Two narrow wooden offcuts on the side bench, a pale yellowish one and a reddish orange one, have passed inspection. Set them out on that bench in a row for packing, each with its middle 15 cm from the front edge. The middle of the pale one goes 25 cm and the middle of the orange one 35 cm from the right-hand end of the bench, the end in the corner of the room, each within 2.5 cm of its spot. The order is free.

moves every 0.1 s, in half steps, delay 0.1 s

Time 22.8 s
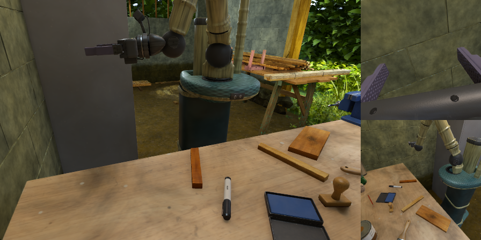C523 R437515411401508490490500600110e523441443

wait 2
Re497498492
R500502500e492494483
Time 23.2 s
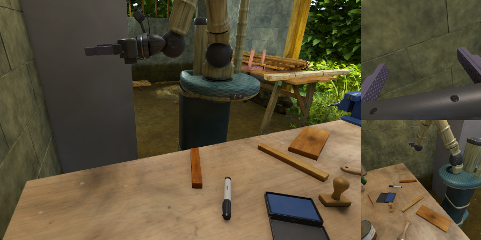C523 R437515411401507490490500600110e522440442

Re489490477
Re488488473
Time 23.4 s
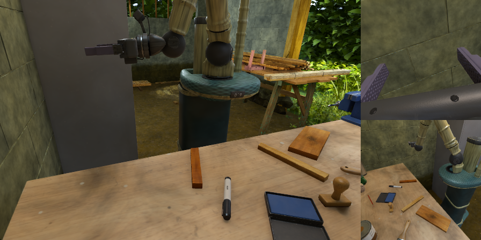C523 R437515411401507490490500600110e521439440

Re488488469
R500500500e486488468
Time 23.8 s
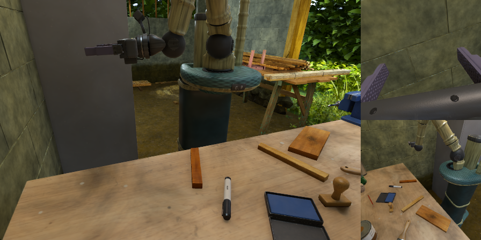C523 R437515411401508490490500600110e518436433

Re489492477
Re491494481
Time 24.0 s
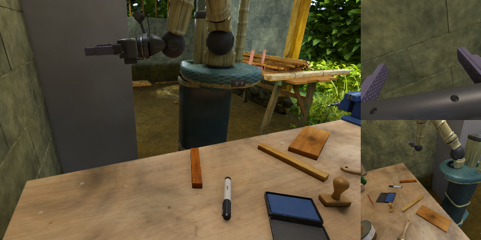C523 R437515411401508490490500600110e517436431

R500498500
Re497496494
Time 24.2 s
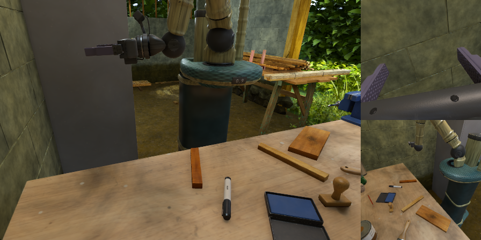C523 R437515411401508490490500600110e516435429

hold
hold
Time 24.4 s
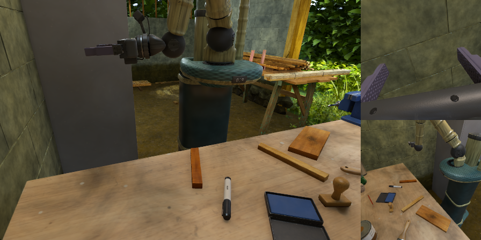C523 R437515411401508490490500600110e516435429

hold
hold
R503506496505498493460
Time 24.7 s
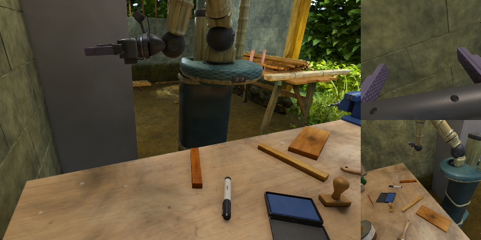C523 R437515411401508490490500600110e516435429

R509514489510496487460
R515522480515494480462
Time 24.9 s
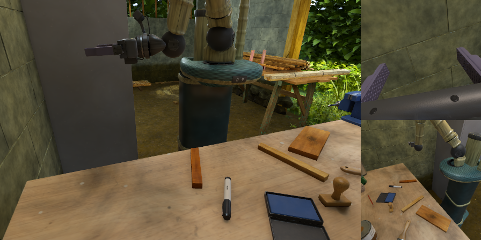C523 R437516410401511489489498599087e517434430

R521530475521492475500
R523532475523490473500
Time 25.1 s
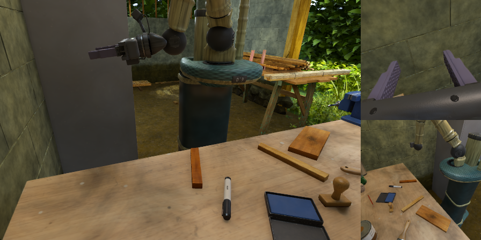C523 R439519408403520488486492599060e518432431

R523532475522488471500
R525532476522486471500
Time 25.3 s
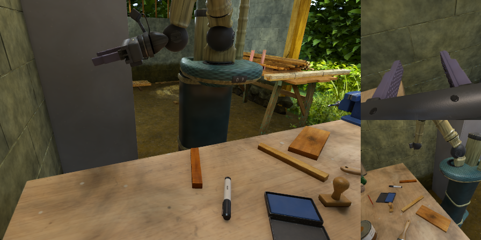C523 R442522405406531487481486597060e519430433

R527532476520486471500
R529532476518484471500
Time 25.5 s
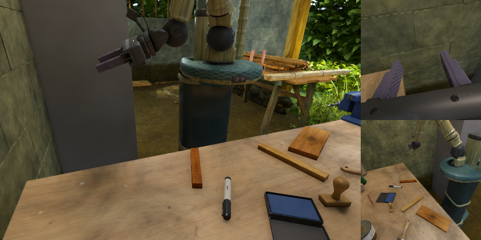C523 R445526402411543485474480595060e520429435

R531532478518484471500
R532532480518482471500
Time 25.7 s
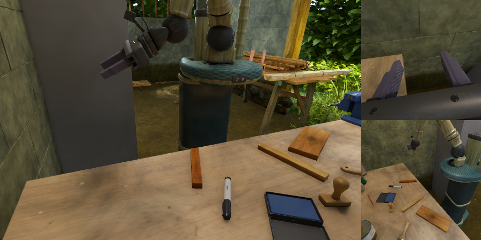C523 R448530400417553483466477591060e521428436

R534532479518482469500
R536534481516482470500
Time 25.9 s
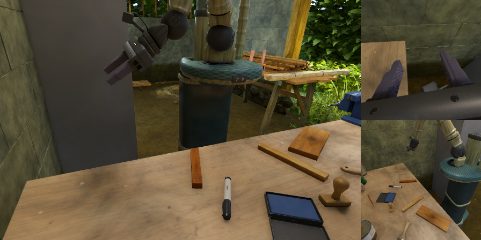C523 R452533397425563482457475587060e521427437

R538534481514480472500
R540536483512478472500
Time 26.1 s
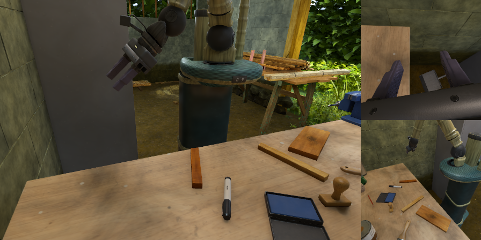C523 R456537395434572481449475582060e522427437

R544538482510478470500
R548540479508478471500
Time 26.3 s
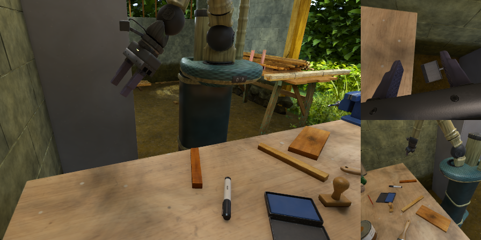C523 R460541393444580479439477576060e522427436

R552544479506476471500e494512487
R556548480502474471500e464512499
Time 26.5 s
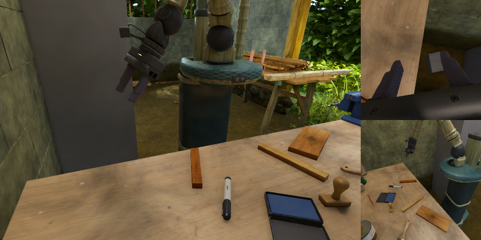C523 R466546391455586477431482570060e522429434

R556550482499474474500e433512513
R547544488497480480500e413514526
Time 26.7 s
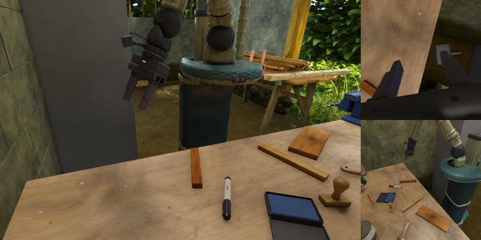C523 R472551388467591474423490563060e515430435

R537532489496484486500e415516530
R531524490495486491500e427518526
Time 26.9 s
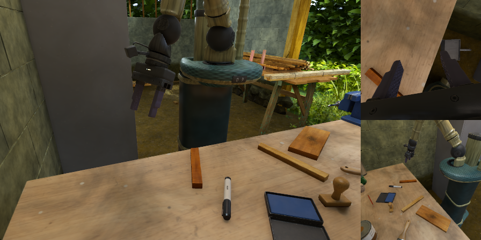C523 R477556387475592470418496558060e506432438

R531524492493486491500e436522521
R535532491491484491500e424534522
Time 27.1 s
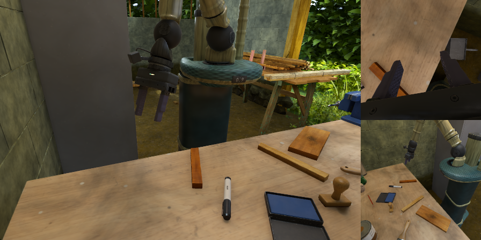C523 R481558386480592467415500553060e499435440

R545542490489480493500e404552523
R553546487485476494500
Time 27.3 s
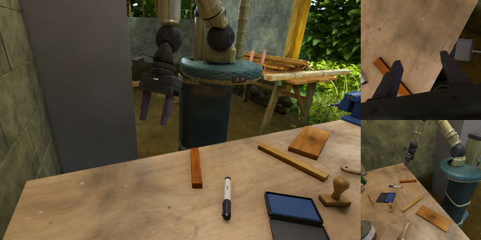C523 R485562385485591463412505547060e489440443

R559548488482472498500
R563550490478470503500e401606515
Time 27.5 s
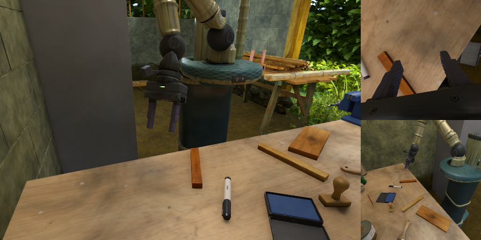C523 R491567383490589456408509538060e478449444

R563548492474472505500e403624515
R558542494475474509500e417632513
